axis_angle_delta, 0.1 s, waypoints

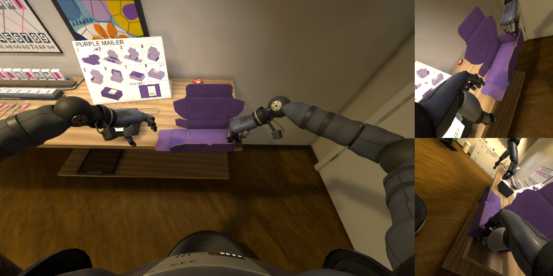R 518 -111 838, 2 12 -99, 3 99 12, 0, tips 16 41 123, 17 59 124, 7 45 63, -11 43 56, -22 42 51. L 482 234 919, 4 -3 -100, -77 64 -5, 75, tips 15 -1 125, 20 -92 126, 4 -92 126, -13 -93 122, -28 -94 107. Base. Head 0 52. Camera 125 1 1362, 62 0 -79, 0 -100 0

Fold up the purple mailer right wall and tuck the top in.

right position: -0.5 -0.4 -0.4; rotation: -0.27 0.49 -0.83 0.8; thumb: 0.4 2.7 -1.4; index: 0.4 -2.7 -1.3; middle: 0.0 0.0 0.0; ring: 0.1 -0.1 0.1; little: 0.0 0.0 0.0
left position: 0.0 0.9 0.0; rotation: -0.53 -0.47 -0.71 1.4; gripper: 7.6; thumb: 0.0 0.0 0.0; index: 0.0 0.0 0.0; middle: 0.0 0.0 0.0; ring: 0.0 0.0 0.0; little: 0.0 0.0 0.0
base: 0.0 0.0 0.0
head: -0.1 0.0
